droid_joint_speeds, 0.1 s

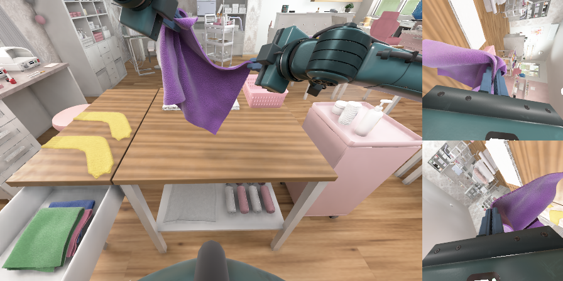R joints 101 49 -83 119 41 -57 5, 560 -106 1156, 90 34 -29, -41 36 -84, 3. L joints 123 38 -91 105 68 -63 -48, 560 78 1243, 86 -28 -43, 30 -42 86, 7. Torso joints 343. Base. Head 0 40. Camera 114 0 1281, 77 0 -64, 0 -100 0

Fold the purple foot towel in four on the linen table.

[0.20, 0.02, -0.06, -0.07, 0.45, -0.02, -0.56, 1.00, -0.15, 0.23, 0.07, 0.23, 0.01, 0.07, 0.43, 0.94, 0.000, 0.000, 0.000, 0.00, 0.00, 0.00]
